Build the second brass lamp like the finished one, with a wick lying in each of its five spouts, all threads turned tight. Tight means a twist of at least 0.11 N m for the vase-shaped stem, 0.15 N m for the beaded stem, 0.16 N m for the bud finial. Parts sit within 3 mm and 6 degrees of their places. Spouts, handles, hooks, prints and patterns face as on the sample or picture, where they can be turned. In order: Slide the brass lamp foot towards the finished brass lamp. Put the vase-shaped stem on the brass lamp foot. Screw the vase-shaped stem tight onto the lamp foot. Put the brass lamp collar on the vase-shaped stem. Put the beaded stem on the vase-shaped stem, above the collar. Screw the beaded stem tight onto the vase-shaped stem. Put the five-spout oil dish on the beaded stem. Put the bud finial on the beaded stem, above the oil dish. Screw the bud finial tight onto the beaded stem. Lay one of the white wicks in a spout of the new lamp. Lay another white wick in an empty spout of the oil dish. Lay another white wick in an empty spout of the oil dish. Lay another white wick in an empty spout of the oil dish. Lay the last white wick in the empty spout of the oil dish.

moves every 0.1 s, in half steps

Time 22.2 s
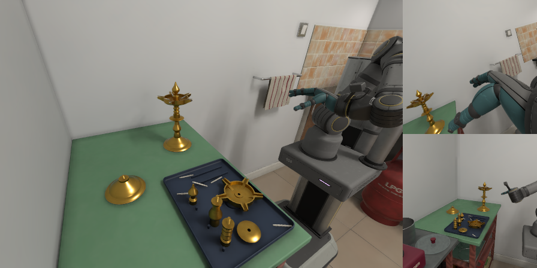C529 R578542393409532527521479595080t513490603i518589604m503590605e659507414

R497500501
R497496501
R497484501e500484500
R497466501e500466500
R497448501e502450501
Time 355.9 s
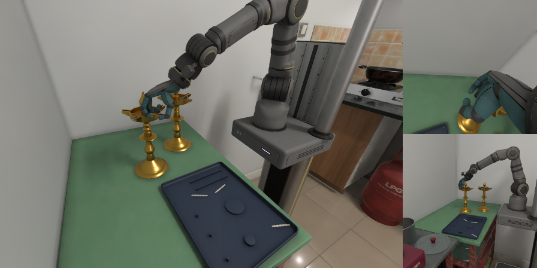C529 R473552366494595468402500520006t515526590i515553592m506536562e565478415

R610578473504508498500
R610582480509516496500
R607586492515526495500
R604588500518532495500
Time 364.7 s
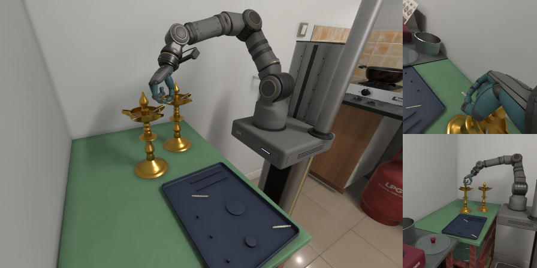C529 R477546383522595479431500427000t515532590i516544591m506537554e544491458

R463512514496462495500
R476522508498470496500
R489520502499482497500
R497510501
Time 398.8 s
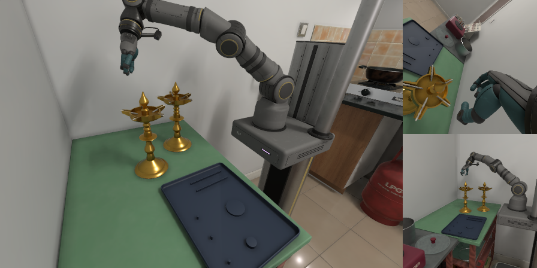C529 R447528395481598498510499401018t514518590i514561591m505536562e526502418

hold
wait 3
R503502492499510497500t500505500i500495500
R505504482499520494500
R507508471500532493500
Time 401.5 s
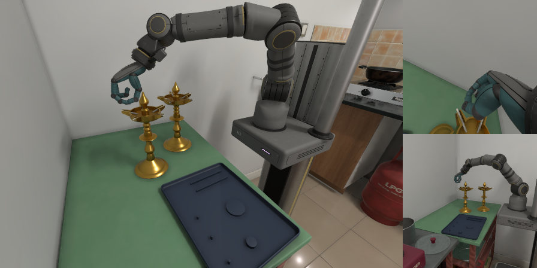C529 R453544371503599483402500479000t514534591i516543592m505536559e554493391

R503532488489546498500e526524460
R505534489488548500500e525530457
R503536492488546500500t501502499
R503534495490540501500
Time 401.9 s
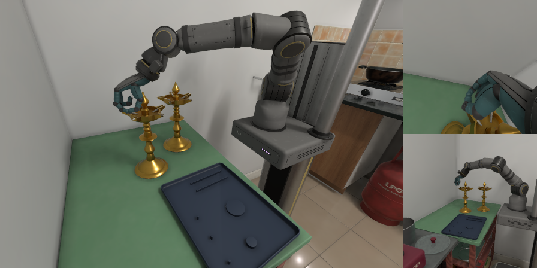C529 R453550369498597476400500507000t515534591i516543592m505536558e558498385

R501528498493530500500
R500518500497520501500
Rt500501499i501498499
hold
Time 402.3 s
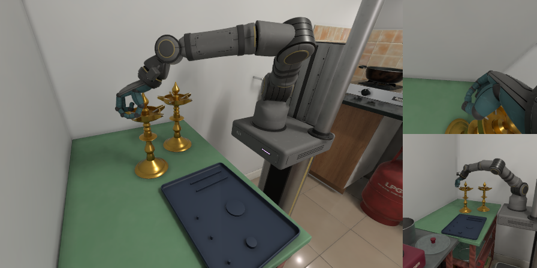C529 R453553369495597475402500518000t515533591i516542592m505536558e560501381

hold
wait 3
R500506504498498499500
R500512504
R499516509498498499500
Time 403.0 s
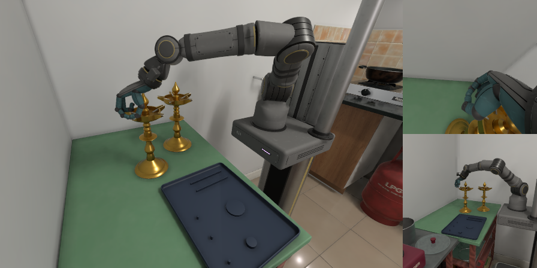C529 R453554369495597474402500518000t515533590i517542592m505536558e560501381

R501516510498498499500
R501512510
R501508510
R500504507
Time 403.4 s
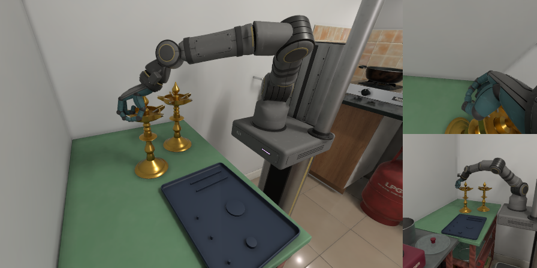C529 R454556370496596474401500517000t515533590i517542592m505536558e559500382

R500502507
R500500507t500502499
R500500507
hold
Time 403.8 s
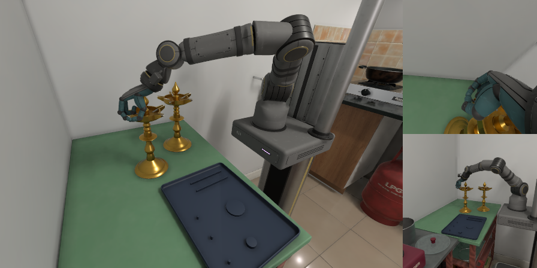C529 R454557372496596474401500517000t514533590i517542592m505536558e559500382

Ri500498498
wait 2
R499498494t500500499i500501499
R498494489t500494501i499508501m500500502
R496478488t499487501i498516501m500500504
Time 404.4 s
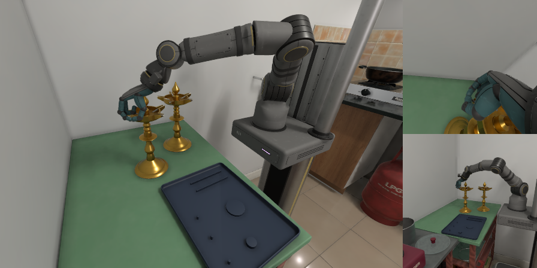C529 R454556371496596474401500517000t514532590i516544591m505536558e559500382

R497462493t499485502i497517501m500500504
R499444502
R501430510t500495499i499505499e506488506
R505418529e508480514
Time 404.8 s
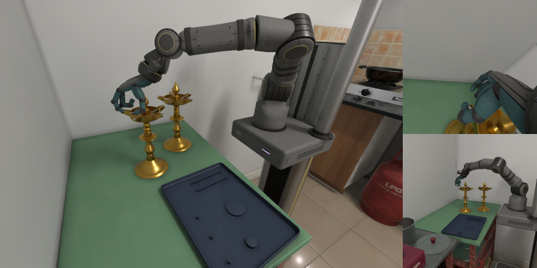C529 R454548370496596474401500517018t513518592i514561592m505536562e560499383

R509410553
R516416583
R519428604
R522446618
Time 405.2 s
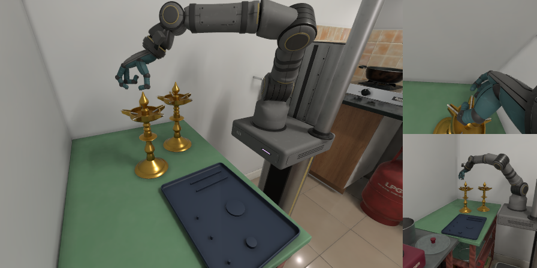C529 R456534382496596474401500517018t514518590i514561591m505536562e562492388

R522458618
R520472606
R517482585e507478530
R510492551
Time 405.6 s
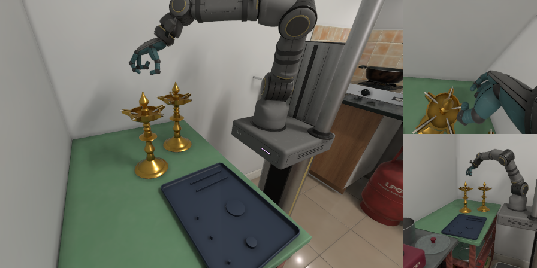C529 R460528400496596473401500517018t514518590i514561591m505536562e565486397

hold
hold
R499500502
hold
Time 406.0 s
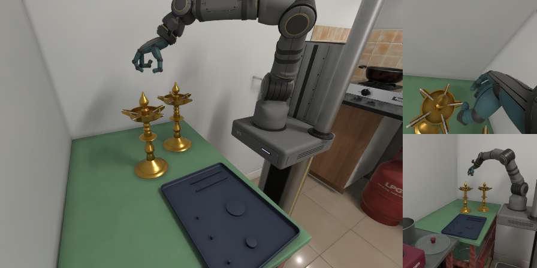C529 R460528403496596474401500517018t514518590i514561591m505536562e565485397

hold
hold
hold
hold
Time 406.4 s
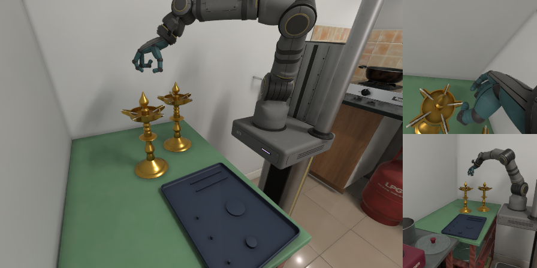C529 R460528403496596474401500517018t514518590i514561591m505536562e565485397

hold
hold
hold
hold
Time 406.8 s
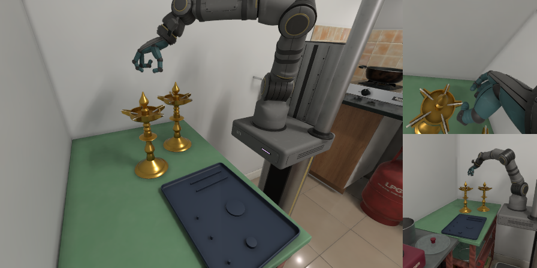C529 R460528403496596474401500517018t514518590i514561591m505536562e565485397

done
